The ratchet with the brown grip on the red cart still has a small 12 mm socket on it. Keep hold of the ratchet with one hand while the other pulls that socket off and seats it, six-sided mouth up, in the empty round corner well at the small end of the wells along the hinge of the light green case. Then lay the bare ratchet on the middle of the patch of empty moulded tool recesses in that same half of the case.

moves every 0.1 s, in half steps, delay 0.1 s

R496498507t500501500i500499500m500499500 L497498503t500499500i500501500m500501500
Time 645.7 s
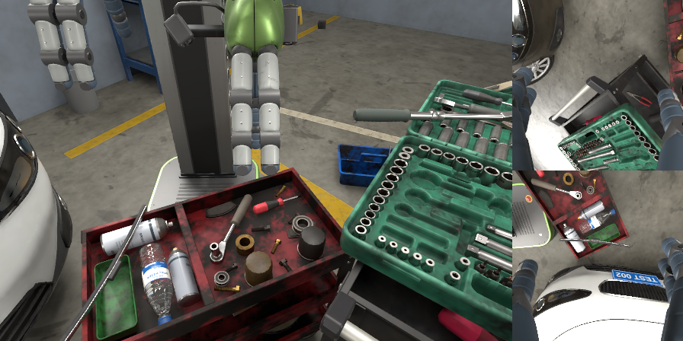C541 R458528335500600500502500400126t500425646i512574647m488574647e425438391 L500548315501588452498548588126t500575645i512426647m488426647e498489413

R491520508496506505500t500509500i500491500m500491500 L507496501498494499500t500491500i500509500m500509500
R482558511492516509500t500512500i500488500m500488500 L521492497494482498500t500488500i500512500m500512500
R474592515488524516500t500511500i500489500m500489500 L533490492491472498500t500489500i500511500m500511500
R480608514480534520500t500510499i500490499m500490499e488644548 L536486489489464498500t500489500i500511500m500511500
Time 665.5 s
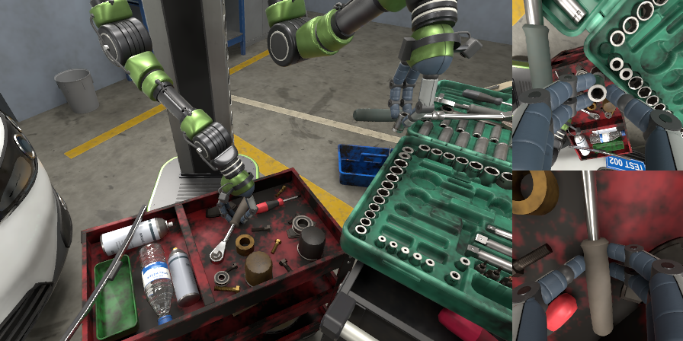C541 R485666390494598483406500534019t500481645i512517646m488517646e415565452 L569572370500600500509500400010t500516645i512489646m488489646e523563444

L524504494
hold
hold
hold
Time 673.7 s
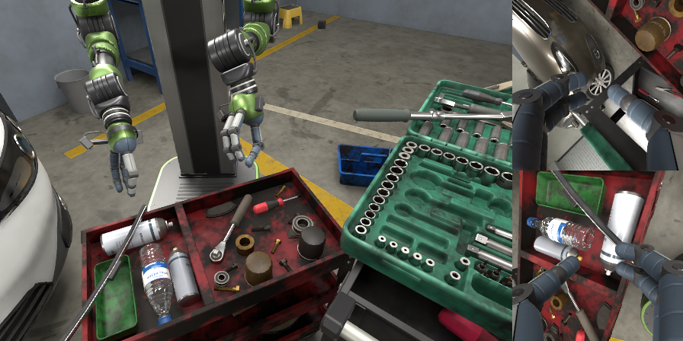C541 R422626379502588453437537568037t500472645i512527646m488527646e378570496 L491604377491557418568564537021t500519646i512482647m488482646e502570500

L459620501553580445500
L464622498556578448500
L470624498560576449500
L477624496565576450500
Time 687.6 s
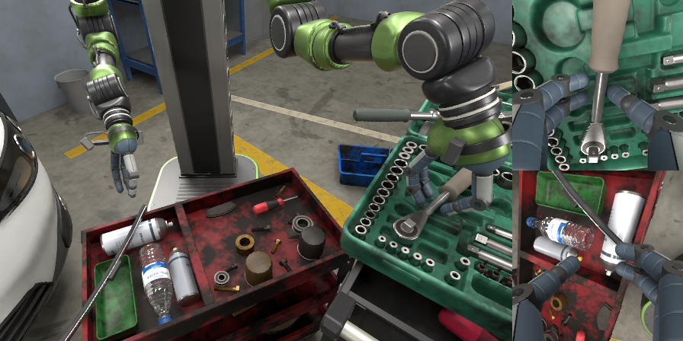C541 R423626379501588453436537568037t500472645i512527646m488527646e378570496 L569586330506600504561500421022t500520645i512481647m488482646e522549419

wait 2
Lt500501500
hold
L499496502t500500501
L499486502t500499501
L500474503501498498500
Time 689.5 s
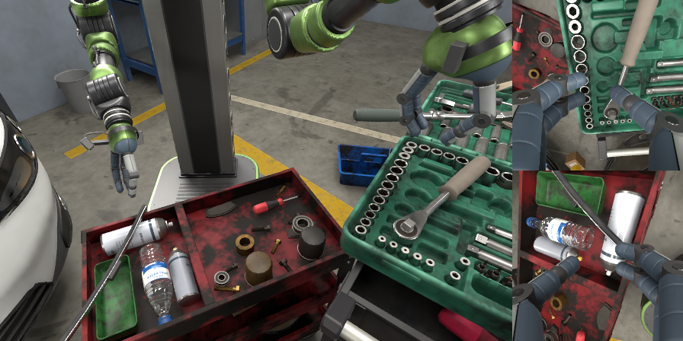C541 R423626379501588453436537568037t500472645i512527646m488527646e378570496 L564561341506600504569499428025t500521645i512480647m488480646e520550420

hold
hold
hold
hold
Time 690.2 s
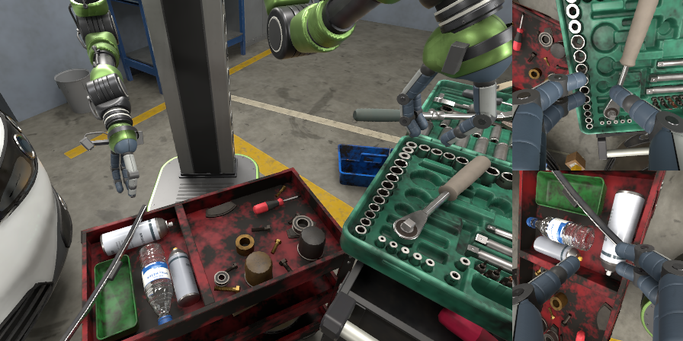C541 R423626379501588453436537568037t500472645i512527646m488527646e378570496 L564561341506600504569499428025t500521645i512480647m488480646e520550420

hold
hold
L499498502
done
